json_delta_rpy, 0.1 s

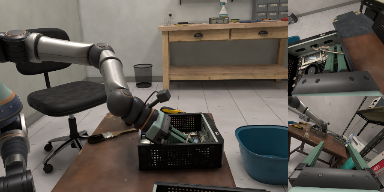R 393 21 222, 44 89 -7, 84 -39 38, 80. L 565 625 33, 43 71 -55, 82 -56 -8, 8. Camera 1021 307 358, -89 35 -31, 38 92 -5

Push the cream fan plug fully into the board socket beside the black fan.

{"left": {"position": {"x": -0.8, "y": 0.7, "z": -1.0}, "rotation": {"roll": -1.3, "pitch": -1.6, "yaw": 1.5}, "grip": 0.10}}
